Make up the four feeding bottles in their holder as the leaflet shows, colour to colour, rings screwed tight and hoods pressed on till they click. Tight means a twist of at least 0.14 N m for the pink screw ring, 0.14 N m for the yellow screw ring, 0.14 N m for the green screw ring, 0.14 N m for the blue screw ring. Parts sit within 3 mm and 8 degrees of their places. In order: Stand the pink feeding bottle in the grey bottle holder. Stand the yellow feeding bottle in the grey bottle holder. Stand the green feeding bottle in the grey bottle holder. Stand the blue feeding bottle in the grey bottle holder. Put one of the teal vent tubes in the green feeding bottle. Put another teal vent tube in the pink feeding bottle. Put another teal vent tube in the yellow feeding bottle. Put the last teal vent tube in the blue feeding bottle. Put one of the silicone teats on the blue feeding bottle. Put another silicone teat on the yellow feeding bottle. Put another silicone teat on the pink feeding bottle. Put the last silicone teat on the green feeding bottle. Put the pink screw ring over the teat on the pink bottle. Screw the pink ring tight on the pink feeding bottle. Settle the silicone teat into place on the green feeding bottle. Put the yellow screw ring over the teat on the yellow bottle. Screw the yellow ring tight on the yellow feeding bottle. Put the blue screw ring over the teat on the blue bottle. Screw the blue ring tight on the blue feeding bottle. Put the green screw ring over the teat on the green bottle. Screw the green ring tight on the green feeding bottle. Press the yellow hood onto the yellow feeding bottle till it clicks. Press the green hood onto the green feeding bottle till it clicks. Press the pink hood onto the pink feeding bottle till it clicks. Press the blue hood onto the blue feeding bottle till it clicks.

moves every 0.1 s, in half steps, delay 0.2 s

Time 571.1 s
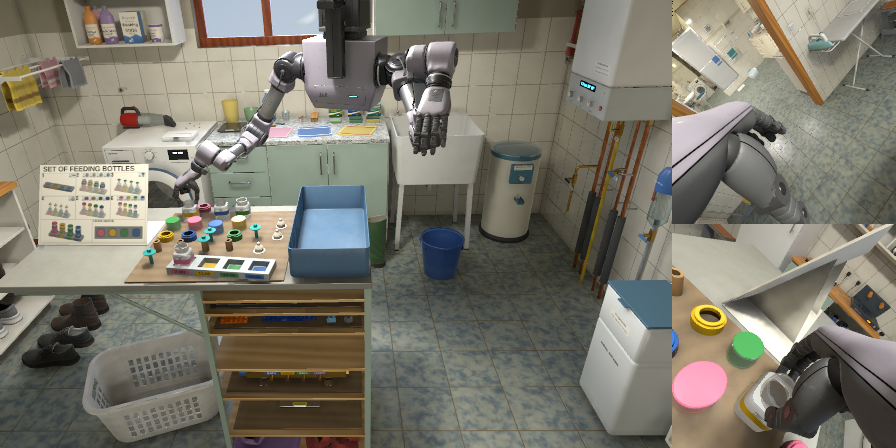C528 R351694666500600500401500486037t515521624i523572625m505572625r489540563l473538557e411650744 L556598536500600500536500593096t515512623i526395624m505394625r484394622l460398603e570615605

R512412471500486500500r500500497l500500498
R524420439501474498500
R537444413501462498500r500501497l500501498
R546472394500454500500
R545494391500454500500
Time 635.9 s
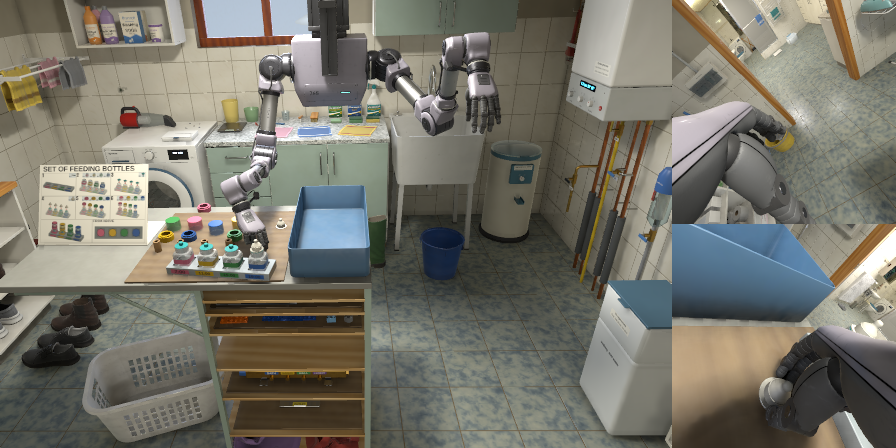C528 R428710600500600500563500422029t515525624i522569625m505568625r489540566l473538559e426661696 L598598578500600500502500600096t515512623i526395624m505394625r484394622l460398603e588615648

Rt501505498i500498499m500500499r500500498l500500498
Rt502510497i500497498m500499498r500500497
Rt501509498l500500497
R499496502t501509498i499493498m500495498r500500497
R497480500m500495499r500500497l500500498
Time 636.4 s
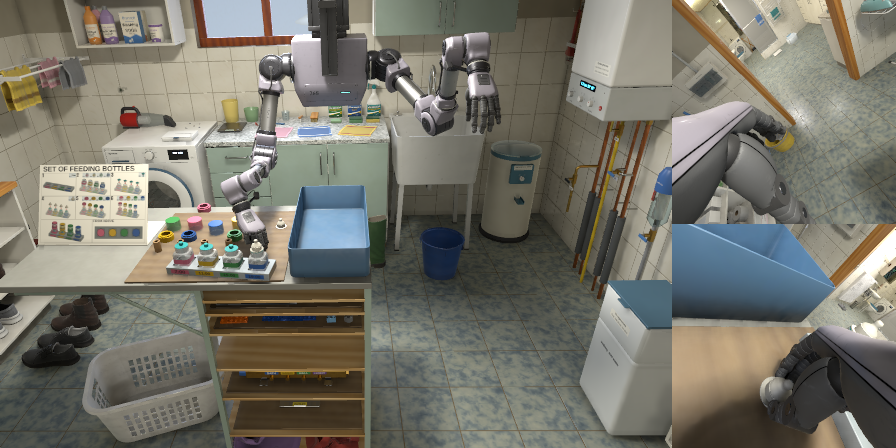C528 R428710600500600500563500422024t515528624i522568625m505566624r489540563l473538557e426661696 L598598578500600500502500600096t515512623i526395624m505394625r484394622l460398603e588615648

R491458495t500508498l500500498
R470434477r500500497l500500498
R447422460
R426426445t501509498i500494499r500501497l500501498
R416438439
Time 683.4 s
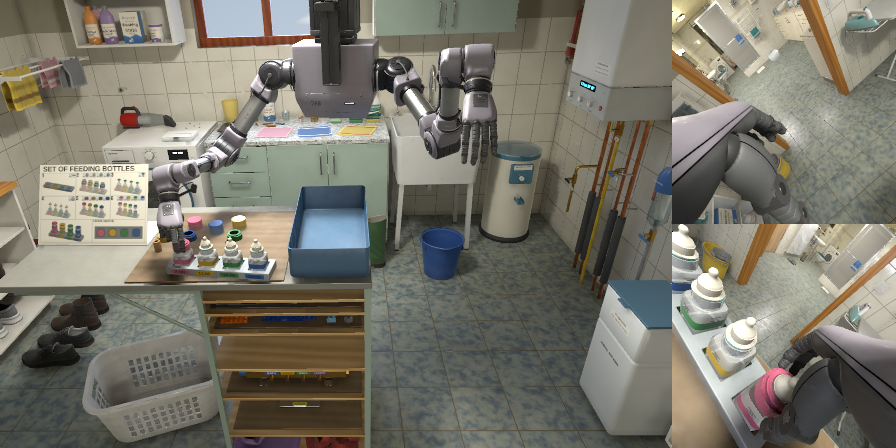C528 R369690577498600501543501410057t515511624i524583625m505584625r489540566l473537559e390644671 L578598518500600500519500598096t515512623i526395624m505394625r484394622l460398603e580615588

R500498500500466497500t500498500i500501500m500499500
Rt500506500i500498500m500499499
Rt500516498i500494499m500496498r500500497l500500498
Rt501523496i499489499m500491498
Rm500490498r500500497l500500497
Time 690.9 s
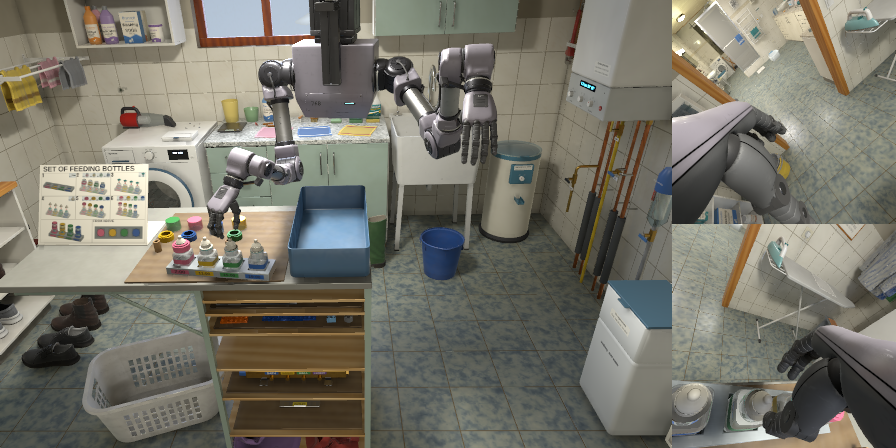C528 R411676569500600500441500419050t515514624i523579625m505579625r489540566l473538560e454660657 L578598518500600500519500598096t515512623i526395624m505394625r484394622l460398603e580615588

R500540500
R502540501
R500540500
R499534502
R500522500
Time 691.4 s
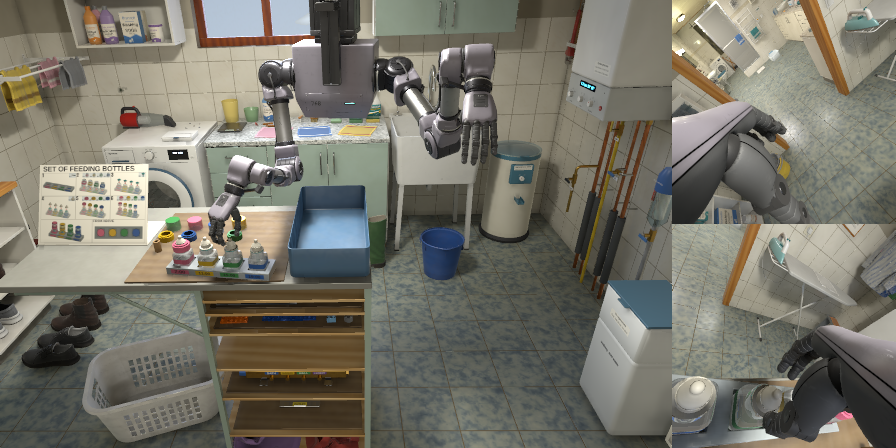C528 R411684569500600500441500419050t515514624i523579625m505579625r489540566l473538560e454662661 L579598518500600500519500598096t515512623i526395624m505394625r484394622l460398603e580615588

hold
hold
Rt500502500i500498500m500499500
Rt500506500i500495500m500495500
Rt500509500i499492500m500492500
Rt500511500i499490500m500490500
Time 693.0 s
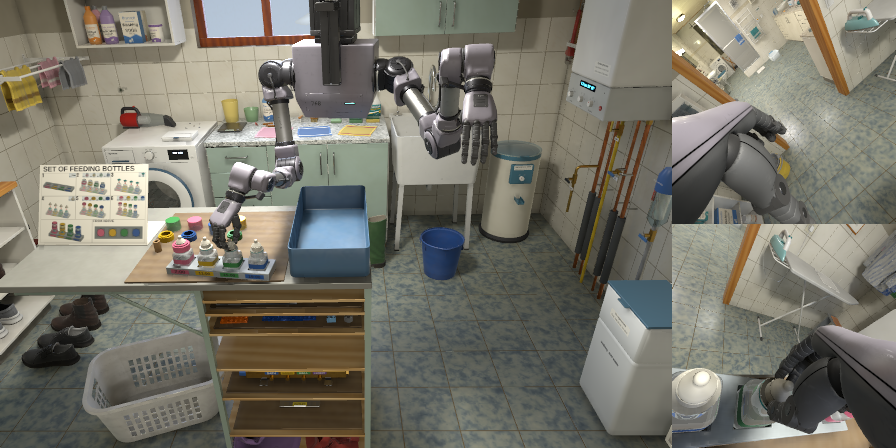C528 R411688569500600500441500420024t515527624i522567626m505566625r489540563l473538557e454662662 L578598518500600500519500598096t515512623i526395624m505394625r484394622l460398603e580615588

Rm500497499r500500497l500500498
Rt501509498i500494498m500496499r500501497l500500498
R500500497t501510498r500501497l500501498
R500498494l500501498
Rr500501498l500501498
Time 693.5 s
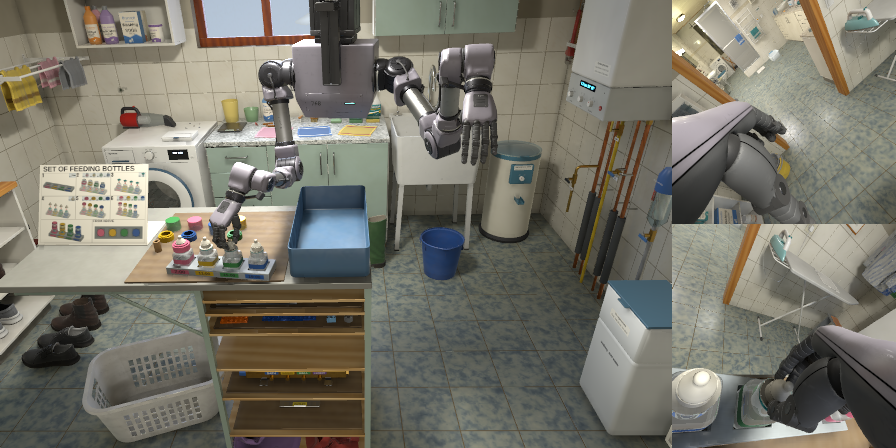C528 R411688569500600500441500420023t515527624i522565625m505564625r488541558l473538554e453662662 L578598518500600500519500598096t515512623i526395624m505394625r484394622l460398603e580615588

Ri500494499m500496499l500501498
Rr500502499
hold
Rt501508498i500495499m500497499l500501500
R500502497t500503500i500499500m500499500r500499500l500501500
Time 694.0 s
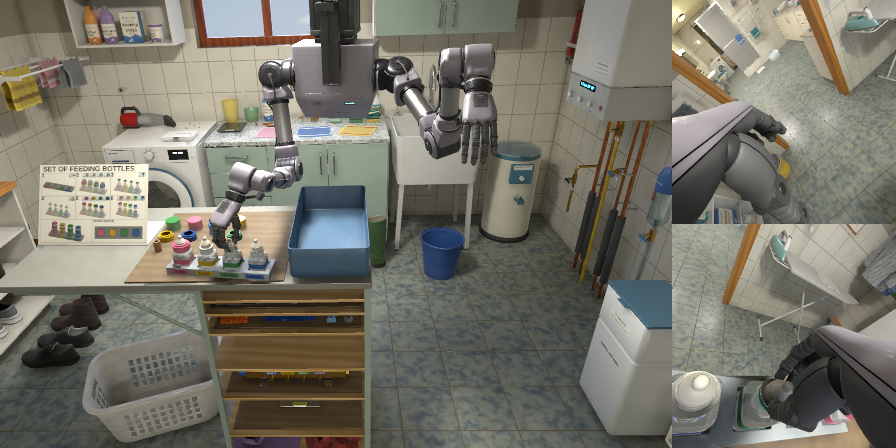C528 R411688569500600500441500420022t515528624i522565625m505564625r488543556l472539551e453662661 L578598518500600500519500598096t515512623i526395624m505394625r484394622l460398603e580615588

R500502497500502500500t500499500i500501500m500501500l500499500
Rl500499500
R500502500t500499500i500501500m500501500
Rt500499500i500502500m500502500
Rt500497500i500503500m500504500
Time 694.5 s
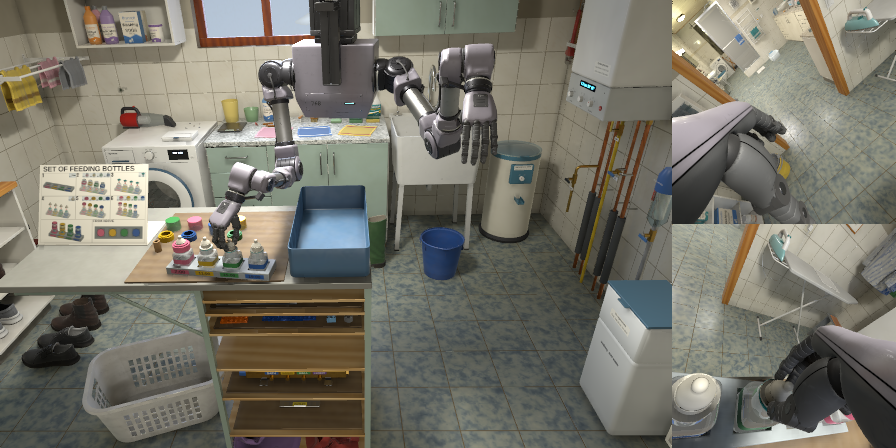C528 R411688568500600500440500420025t515526624i522566626m505565625r488542556l472539551e453662661 L578598518500600500519500598096t515512623i526395624m505394625r484394622l460398603e580615588

Rt501493500i501507500m500507500r500499503l500499503
R500498500t501492500i501509500m500509500r500498506l500499505
R500486500m500507500r500498506
R500472500r500499506l500499505
R500456500r500500505
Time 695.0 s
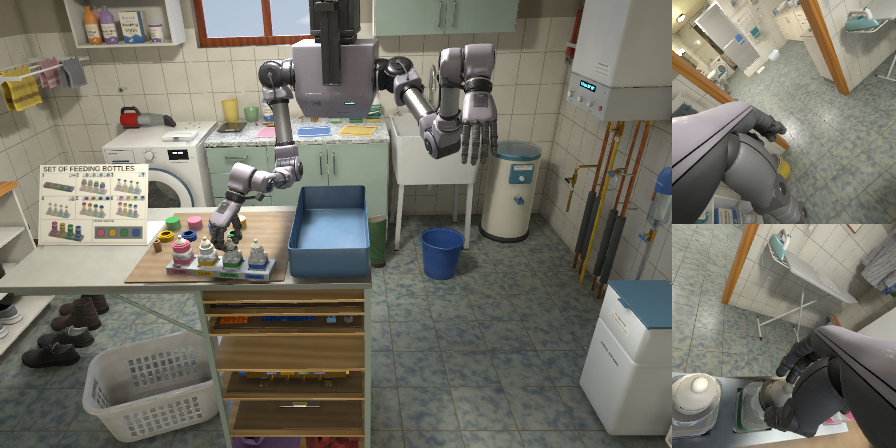C528 R411687568500600500440500420042t515518625i523575626m505575625r489540561l473538556e453661660 L578598518500600500519500598096t515512623i526395624m505394625r484394622l460398603e580615588

R500448500
R500452500l500500501
R500466500
R500482500
hold
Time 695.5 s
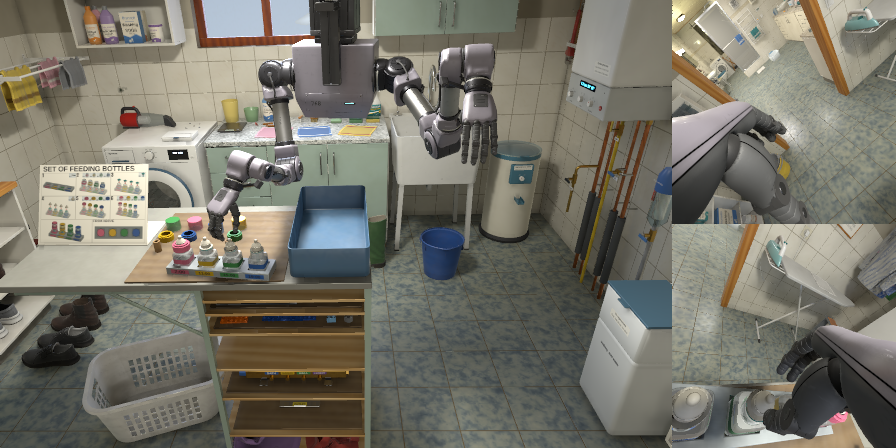C528 R411676568500600500440500420044t515517624i523577626m505576625r489540566l473537559e454660656 L578598518500600500519500598096t515512623i526395624m505394625r484394622l460398603e580615588

hold
hold
R491490508500506500500t500497500i500503500m500504500
R476484519500516500500t500494500i501507500m500507500
R449496538500534500500t500491500i501509500m500510500
R428514557500548500500t500492500i501508500m500508500
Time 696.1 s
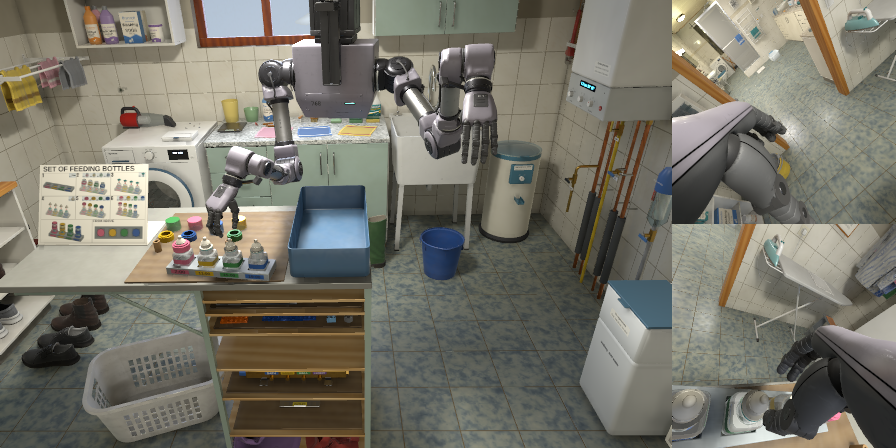C528 R409673570500600500436500423050t515514625i523580626m505580625r489540566l473537559e452660656 L579598517500600500519500598096t515512623i526395624m505394625r484394622l460398603e580615588

R416522568500556500500
R413524571500558500500
R412524569502560501500
R411526571502560501500
R409524570500560500500
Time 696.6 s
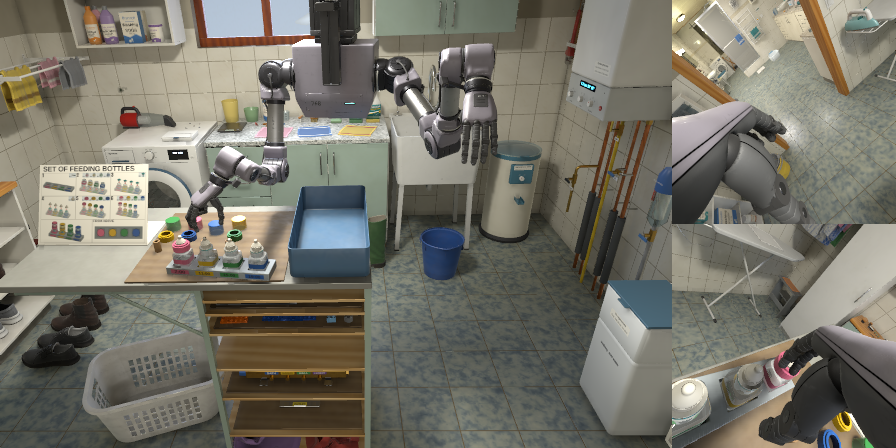C528 R388678587500600500407500462066t515507625i524587626m505587625r489540566l473537559e436663667 L578598518500600500519500598096t515512623i526395624m505394625r484394622l460398603e580615588

R409524570500560500500
R412522569502560501500
R411524571502560501500
R412524569500558500500
R412524569500560500500
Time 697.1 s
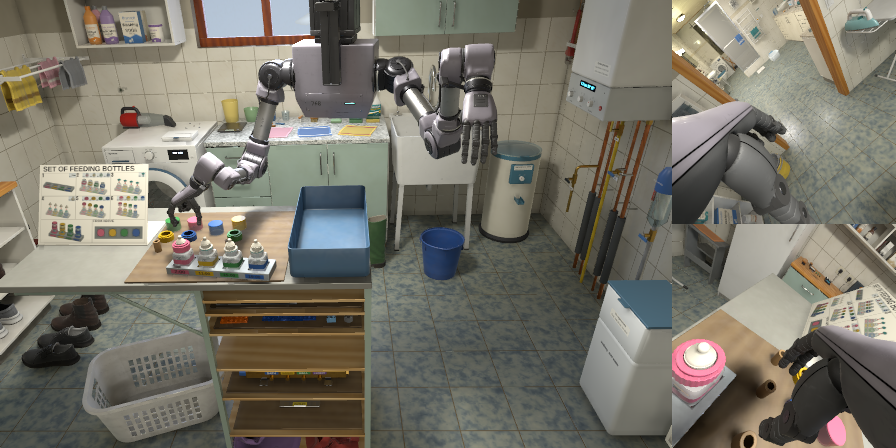C528 R362685607500600499402500521066t515507625i524587626m505587625r489540566l473537559e414659676 L579598517500600500519500598096t515512623i526395624m505394625r484394622l460398603e580615588

R412522569502560501500
R414526566502558501500
R424540558500550500500
R440552546500540500500
R464554530500524500500
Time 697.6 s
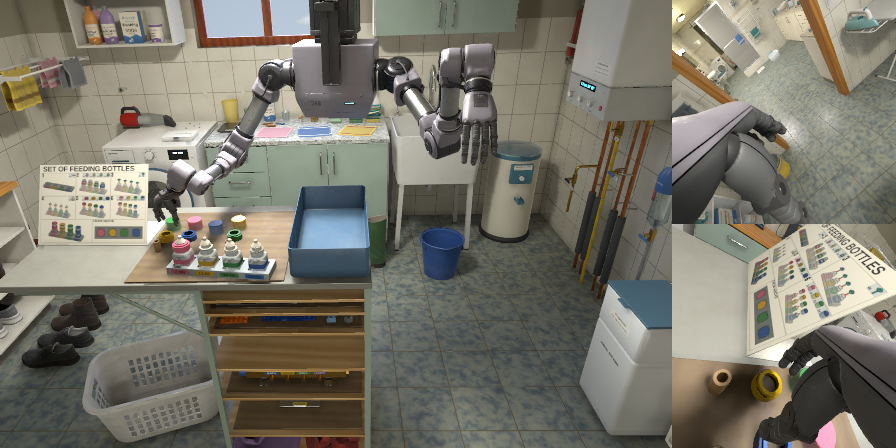C528 R342693622500600500422500563066t515507625i524587626m505587625r489540566l473537559e396650681 L578598518500600500519500598096t515512623i526395624m505394625r484394622l460398603e580615588

R487546512500510500500
R497530503
hold
hold
hold
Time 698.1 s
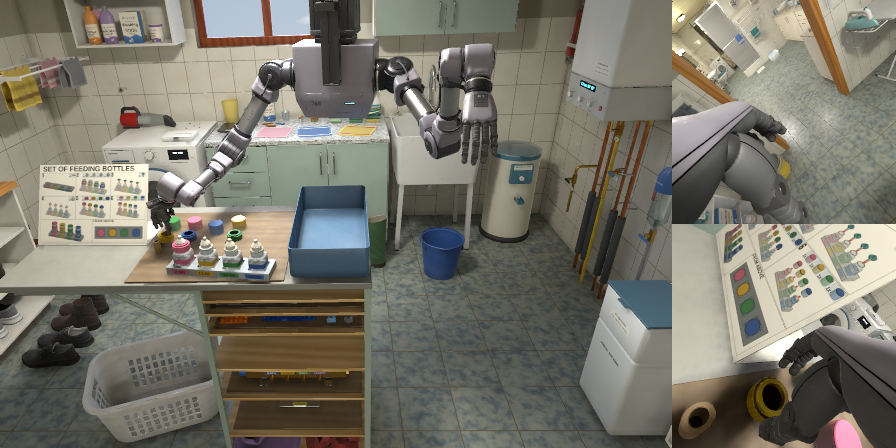C528 R337702626500600500430501571066t515507625i524587626m505587625r489540566l473537559e396650679 L579598518500600500519500598096t515512623i526395624m505394625r484394622l460398603e580615588

R501512498502500501500
R501524498
R503530500
R502526501t500502500i500499500m500498500
R500518500t500505500i500496500m500495500
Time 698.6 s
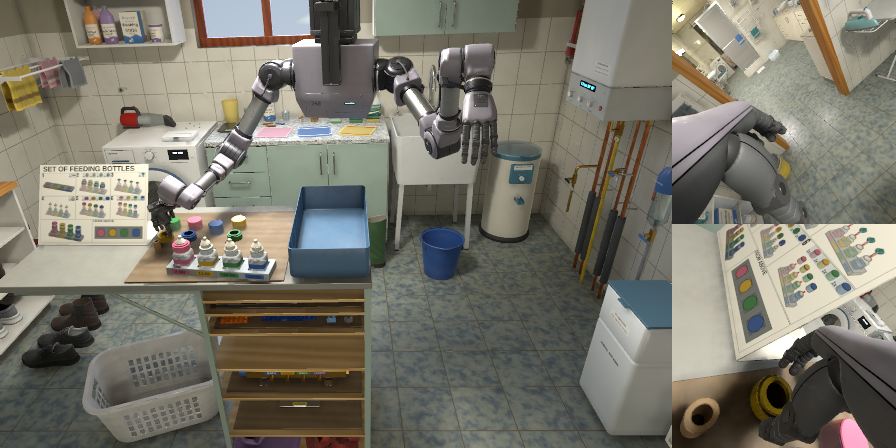C528 R337706626500600500430500571066t515507625i524587626m505587625r489540566l473537559e398651678 L578598517500600500519500598096t515512623i526395624m505394625r484394622l460398603e580615588

R498508499t500509500i499492500m500492500
Rt500511500i499490500m500490500
Rt500509500i499490500m500495500
Rt500498500i500495500m500500499
Rt500506499i500498499m500497499
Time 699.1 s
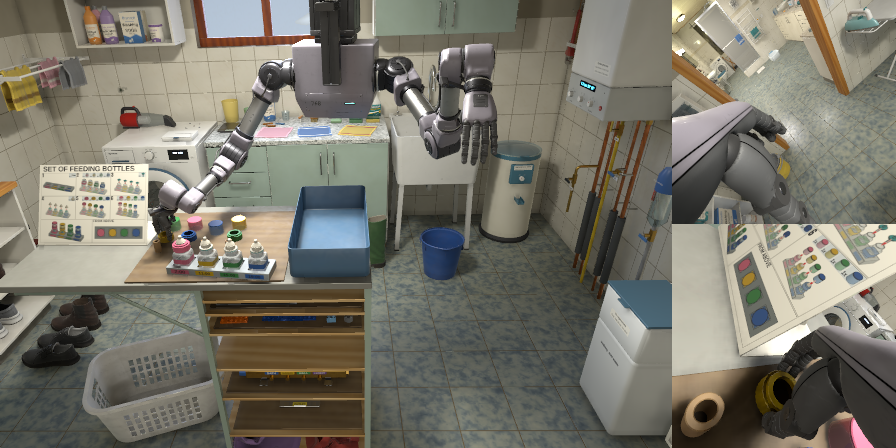C528 R337709626500600500430500571050t515514625i523578626m505579626r489540566l473537559e399651677 L578598518500600500519500598096t515512623i526395624m505394625r484394622l460398603e580615588

Rt501515498i500494499m500492499r500500497l500500498
Rt502524496i499492499m500490498
R500498500t502522496i499491499m500490498r500500497l500500497
R503478500t502523495i499488498m500488497r500500497
R507454495500494500500t502522496m500487497l500500498
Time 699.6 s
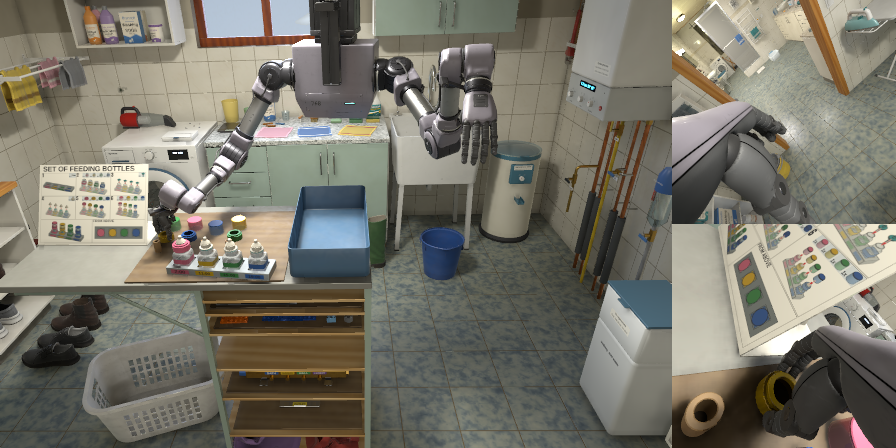C528 R337708626500600500430500571048t515516624i523578626m505579625r489540563l473537557e399651677 L579598518500600500519500598096t515512623i526395624m505394625r484394622l460398603e580615588

R518430482500478500500r500500497l500500498
R533420465500462500500r500501497l500500498
R547436454500448500500
R555456445500440500500r500501497l500501498
R558474444501436498500
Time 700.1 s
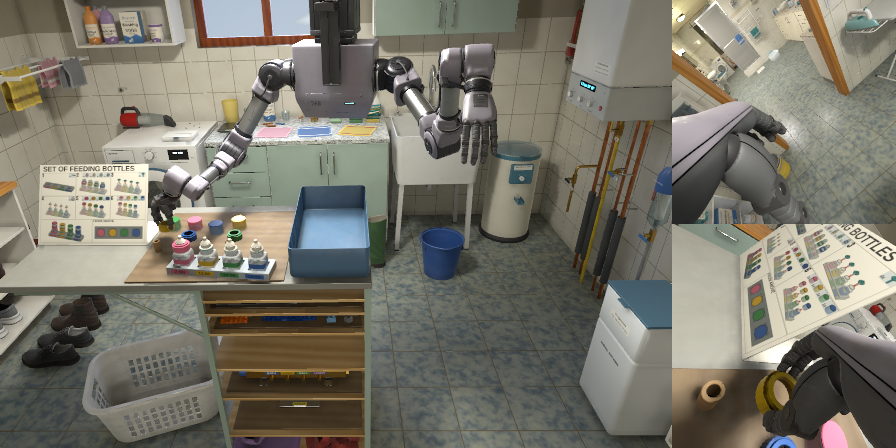C528 R343692619499600500414499552047t515516624i523577625m505578625r488541558l473537554e398651682 L578598517500600500519500598096t515512623i526395624m505394625r484394622l460398603e580615588

R556474440501436498500
R556474440500436500500r500501499l500501499
R557476443498436499500
R558476444498436499500
R557476443500436500500r500501500l500501499
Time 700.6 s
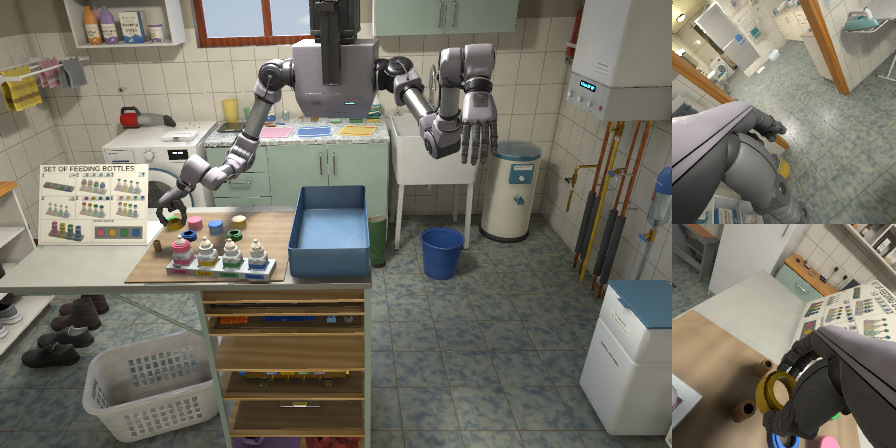C528 R359685604499600500400499496047t515516624i523577625m505578625r488542556l473539552e407656682 L579598517500600500519500598096t515512623i526395624m505394625r484394622l460398603e580615588

R556474440500436500500
R557474443498436499500
R555474445498436499500
R558476442500434497500
R556474440501436498500
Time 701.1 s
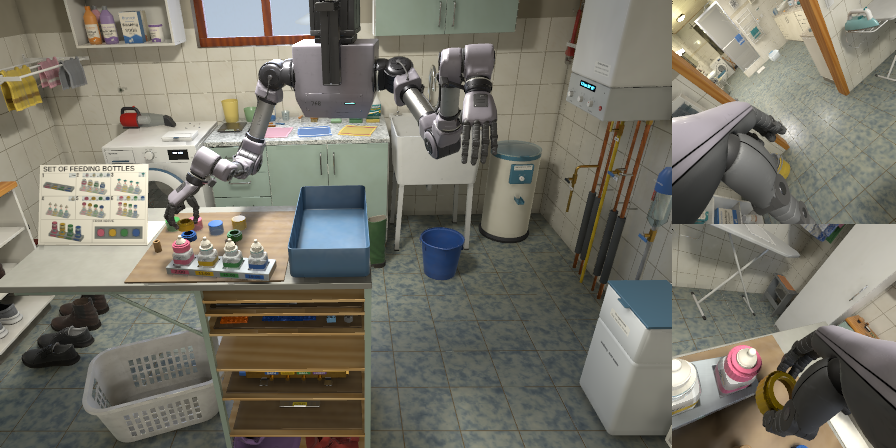C528 R373678590499600500419499442047t515516624i523577625m505578625r488543556l472540551e413659679 L578598518500600500519500598096t515512623i526395624m505394625r484394622l460398603e580615588

R556474440500436500500
R557476443498436499500
R553484448500440497500
R536516465500460497500
R517550483498480499500
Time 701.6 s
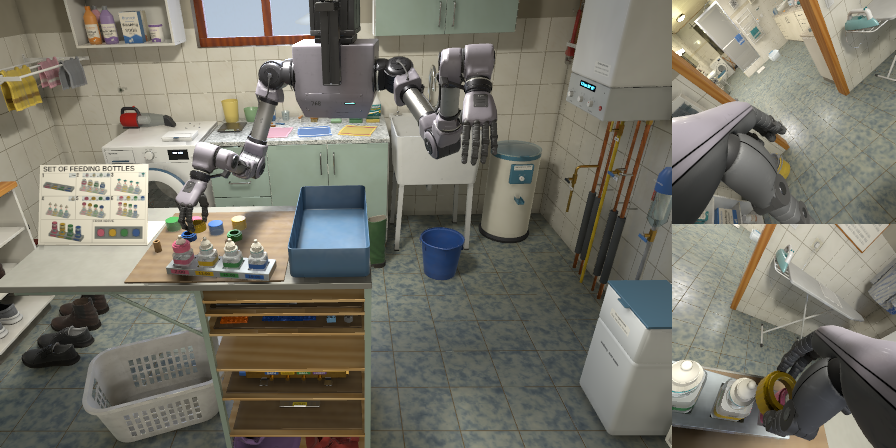C528 R388672575499600500464500407047t515516624i523577625m505578625r488543556l472540551e417659668 L578598518500600500519500598096t515512623i526395624m505394625r484394622l460398603e580615588

R504564498
R500554500
R498528499
R500510500
hold
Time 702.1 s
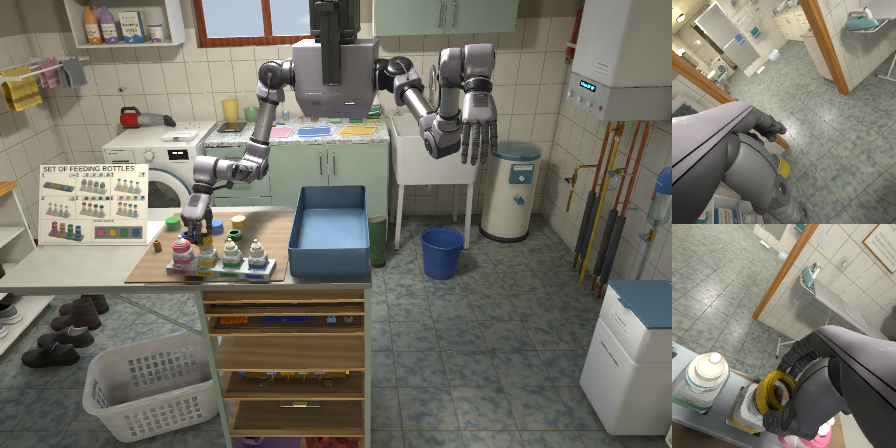C528 R390684572500600500473499404047t515516624i523577625m505578625r488543556l472540551e420660670 L578598518500600500519500598096t515512623i526395624m505394625r484394622l460398603e580615588

hold
R502508501501500498500
R504518501
R504524501
R503522500
R500512500
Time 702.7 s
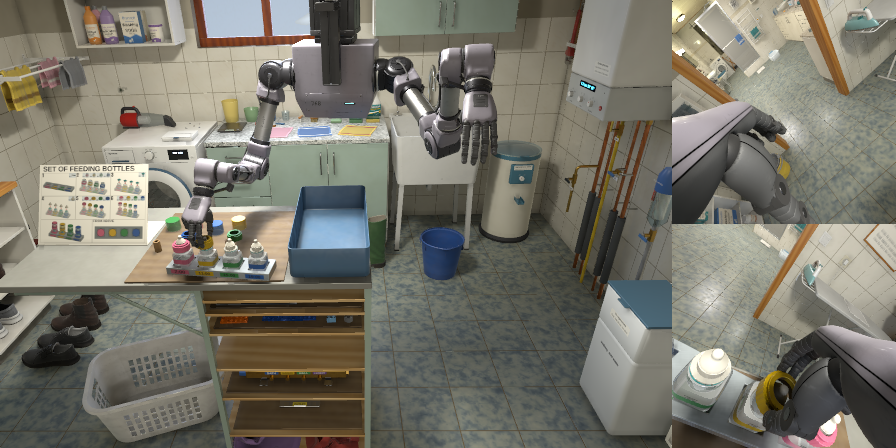C528 R391686572500600500473500404047t515516624i523577625m505578625r488543556l472540551e421660670 L578598518500600500519500598096t515512623i526395624m505394625r484394622l460398603e580615588

R500504500
hold
hold
R500504500500516500500
R500504500500536500500
R501504498501562498500
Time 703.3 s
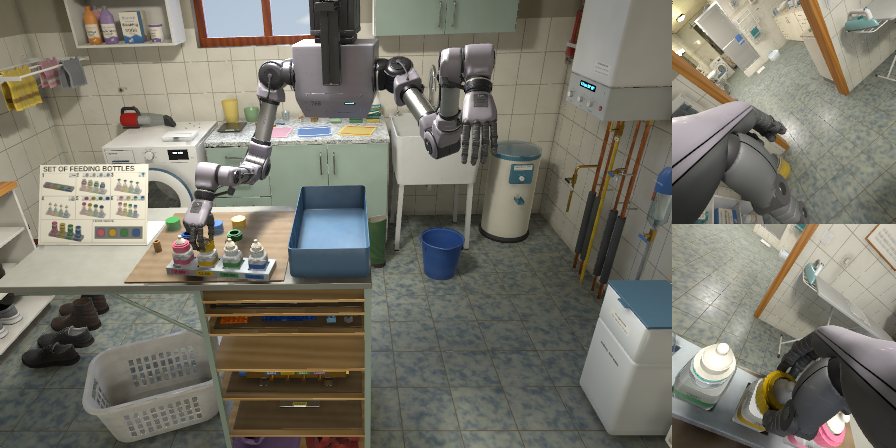C528 R391688572500600500472500404047t515515624i523577625m505578625r488543556l472540551e422661670 L578598518500600500519500598096t515512623i526395624m505394625r484394622l460398603e580615588

R500504497503584500500
R500504497502594501500
R500504497502598501500
R498504499502598501500
R498504499502598501500
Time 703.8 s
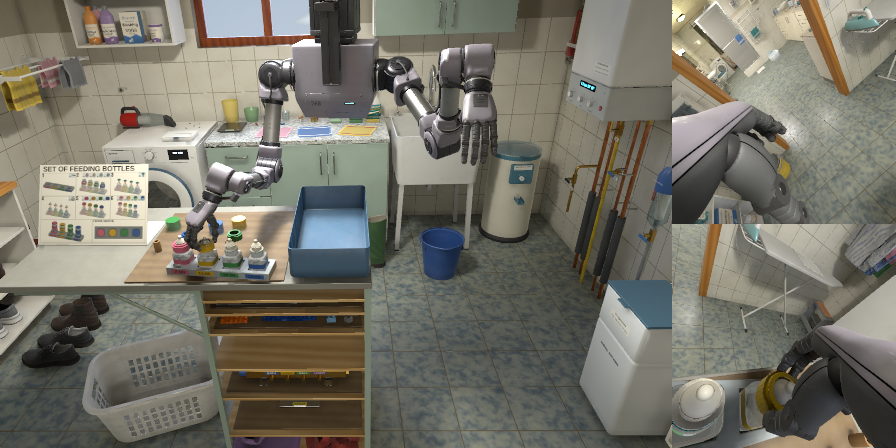C528 R391688572501600500419501441047t515515624i523577625m505578625r488543556l472540551e438661659 L579598517500600500519500598096t515512623i526395624m505394625r484394622l460398603e580615588

R498504499502598501500
R498504499502598501500
R497504500502598501500
R497504500502594501500t502517497i500493499m500491498
R497502500502576501500t501506500i500497500m500497500
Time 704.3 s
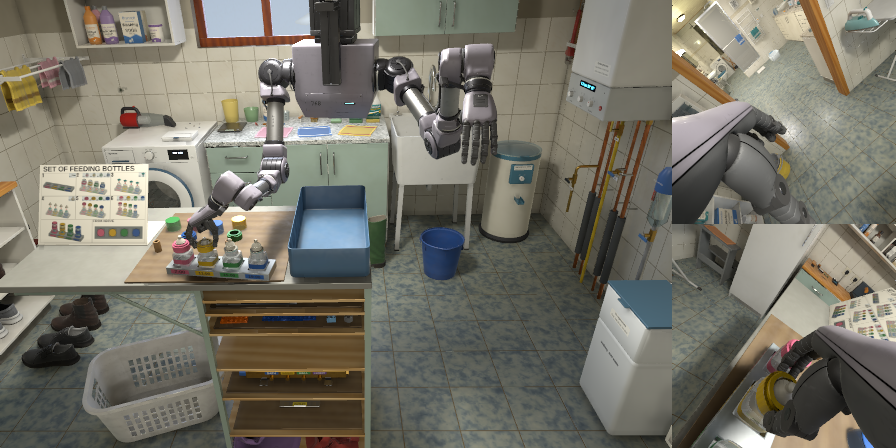C528 R390689572500600500403500524047t514515624i523577625m505578625r488543556l472540551e441653640 L578598518500600500519500598096t515512623i526395624m505394625r484394622l460398603e580615588

R499502502501548498500t501500500i500501500m500500501
R502504504501510498500t501500500m500501500
R503502505501476498500t501500500i500501500
R505502504500436500500t500499500i500501500m500501499
R502502501498406499500t499497500i500503500m500503500
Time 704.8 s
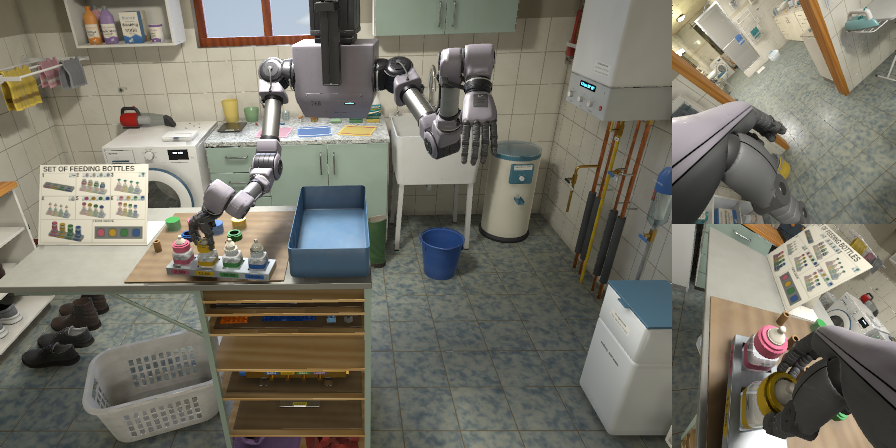C528 R390689572500600501421500562051t515513625i523578625m505580625r488543556l472540551e439649633 L578598517500600500519500598096t515512623i526395624m505394625r484394622l460398603e580615588

R500502503500392500500t499493500i501507500m500507500r500499503l500499502
R499500502500390500500t500493500i501508500m500508500r500498506l500498505
R500498500499390502500t501496500m500505500r500497507l501498506
R500498500497388500500i500502500m500501500r500498506l500499505
R499500502498390499500r500499504l500500504
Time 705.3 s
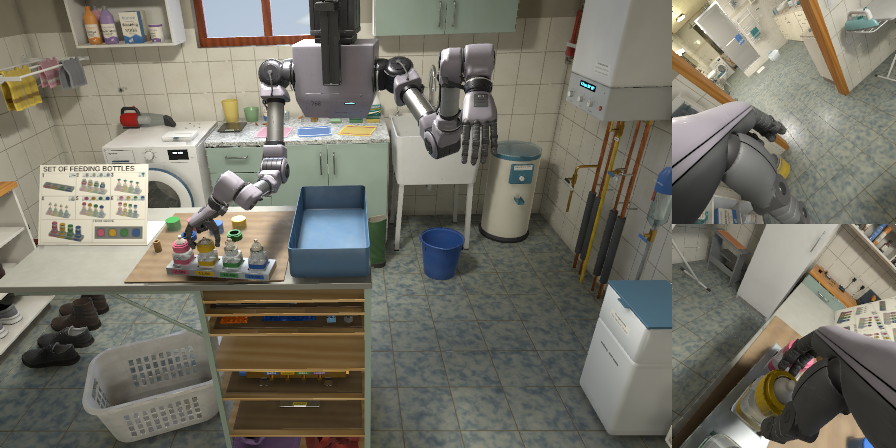C528 R390689572501600501402501480065t514507625i524586625m505587625r488542560l473538554e441660654 L579598517500600500519500598096t515512623i526395624m505394625r484394622l460398603e580615588

R499498502498388499500l500500502
R500498500498390499500
R500498500498390499500r500500501
R500498500498392496500
R499498502498390496500
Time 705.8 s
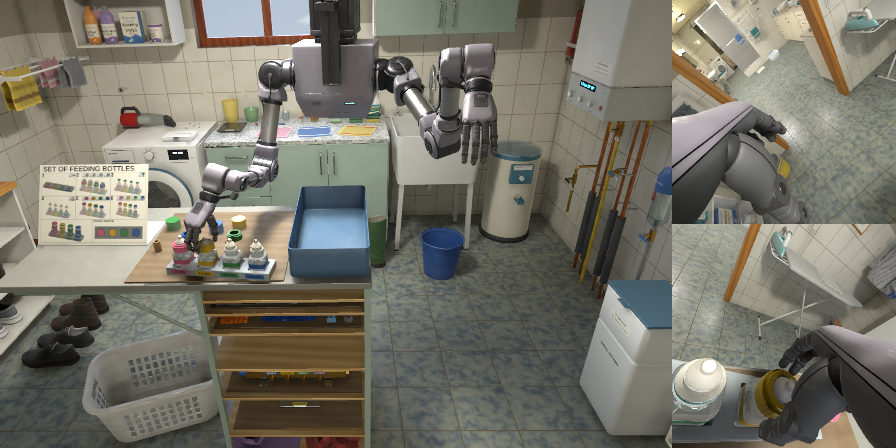C528 R390689572499600501464501407066t515506625i524587625m505587625r489540565l473538559e422661670 L578598518500600500519500598096t515512623i526395624m505394625r484394622l460398603e580615588

R497498500500388497500
R497498500500390497500
R498496499501390496500
R497496500501390496500t500501500i500498500m500498500
R498496499500388497500t500505500i499495500m500495500
